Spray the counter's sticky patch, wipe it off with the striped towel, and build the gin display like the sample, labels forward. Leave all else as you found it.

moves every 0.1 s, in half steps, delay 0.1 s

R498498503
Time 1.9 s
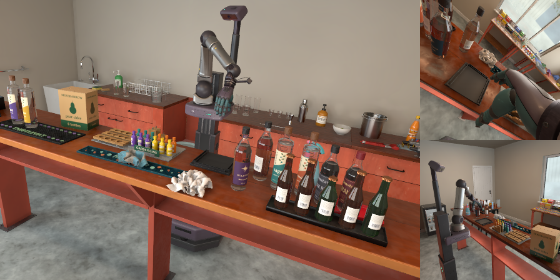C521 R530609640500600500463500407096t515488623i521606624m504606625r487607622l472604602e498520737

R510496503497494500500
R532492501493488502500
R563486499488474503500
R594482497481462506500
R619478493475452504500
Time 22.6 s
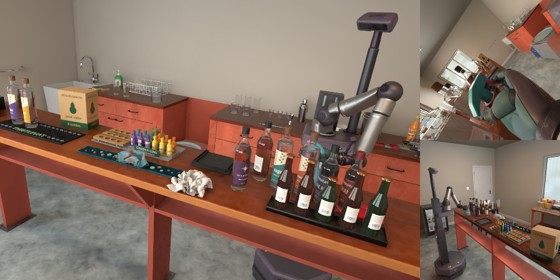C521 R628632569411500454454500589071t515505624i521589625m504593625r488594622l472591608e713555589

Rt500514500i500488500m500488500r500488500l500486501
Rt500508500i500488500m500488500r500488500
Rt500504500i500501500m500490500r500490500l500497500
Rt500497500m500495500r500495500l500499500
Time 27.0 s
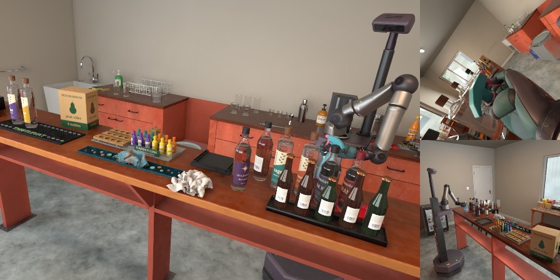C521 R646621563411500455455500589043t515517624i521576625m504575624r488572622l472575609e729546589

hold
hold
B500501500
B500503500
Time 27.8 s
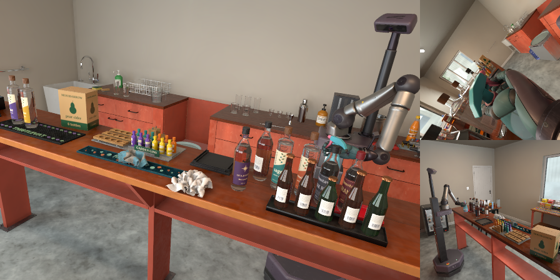C521 R649621561411500455455500589043t515518624i521576625m504575624r488572622l472575609e732546588

B500510500
B500510500
B500510500
B500510500
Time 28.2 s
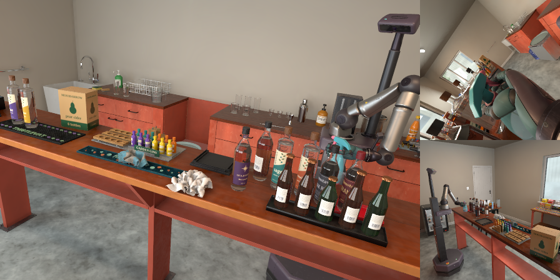C521 R653621560411500455455500589043t515518624i521576625m504575624r488572622l472575609e736546587

B500509500
B500507500
B500505500
B500504500
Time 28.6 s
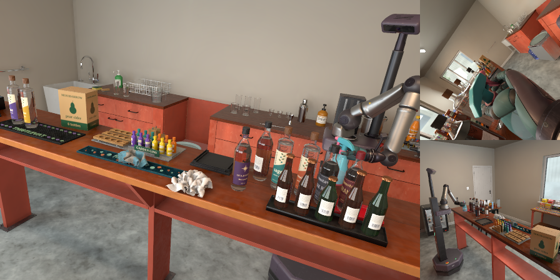C521 R656621559411500455455500589043t515518624i521576625m504575624r488572622l472575609e738546585

hold
hold
hold
hold
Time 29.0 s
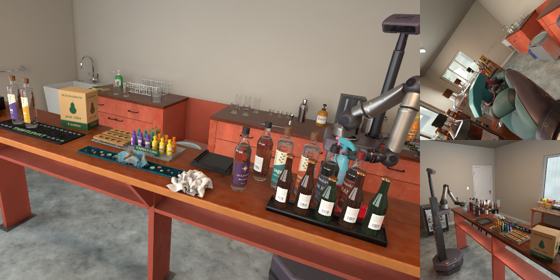C521 R656621558411500455455500589043t515518624i521576625m504575624r488572622l472575609e739546585

hold
R496496505510496500500
R492492507523492499500
R485488511541486498500
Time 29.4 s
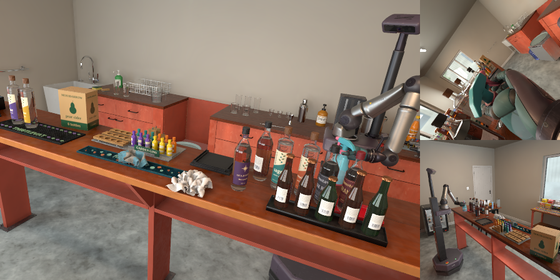C521 R656621559412502453453496588043t515517624i521576625m504575624r488572622l472575609e739545586

R481484513556482499500
R475482514566478499500
R472480514570476499500
R469478515574474497500
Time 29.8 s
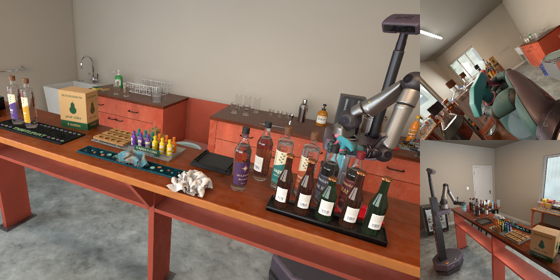C521 R652619560417520447444468576044t516517624i521577625m503576624r488572622l472575609e736541589

R469476515575474496500
R468476516575474493500t500509499i500495499m501499500
R467474515574474494500
R464474516572474496500
